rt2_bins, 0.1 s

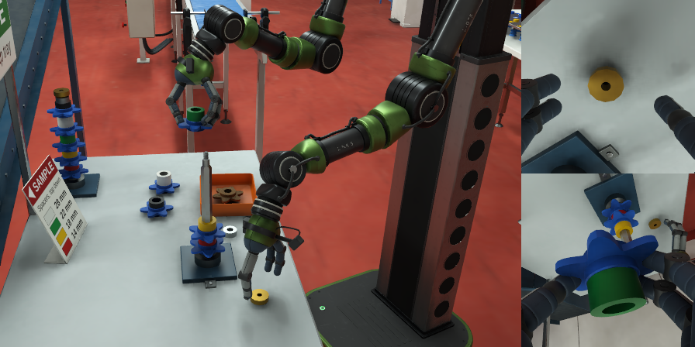R 630 -56 292, 24 51 -83, -81 57 12, 45, tips 0 -31 145, 12 35 147, -12 26 145. L 624 264 60, 0 0 -100, 87 50 0, 80, tips 0 49 145, 12 -48 147, -12 -48 147. Base. Camera 1108 1103 809, -44 -77 -46, -88 48 3

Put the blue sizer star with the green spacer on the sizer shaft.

0 133 145 133 129 127 132 194 128 128 128 128 128 128 128 128 128 128 128 128 128 128 128 93 128 128 128 128 128 128 128 128 128 128 128 128
